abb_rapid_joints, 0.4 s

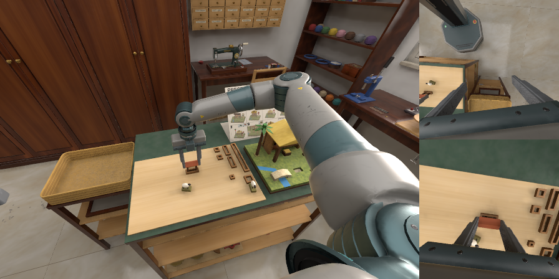R joints 90 36 -106 102 -93 75 78, 600 -186 870, 0 0 -100, -21 -98 0, 57. L joints 114 61 -88 122 -68 102 -116, 462 318 1150, 0 0 -100, 0 100 0, 128. Torso joints 714. Base. Head -27 41. Camera 130 -37 1447, 66 -34 -66, -45 -89 0
T_ROB_R: MoveAbsJ [90.3,36.3,-105.9,101.7,-93.2,74.7,78.1], vmax, fine, tool0;
T_ROB_R: g_MoveTo 57.3;
T_ROB_L: MoveAbsJ [113.7,60.8,-88.3,122.2,-68.0,102.4,-115.9], vmax, fine, tool0;
T_ROB_L: g_MoveTo 128.0;
Set_torso [714.3];
Set_base [0.0,0.0,0.0];
Set_head [-27.0,41.5];

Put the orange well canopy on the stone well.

T_ROB_R: MoveAbsJ [91.8,36.8,-105.1,102.4,-91.8,76.1,78.0], vmax, fine, tool0;
T_ROB_R: g_MoveTo 45.6;
Set_base [-0.2,0.0,0.0];
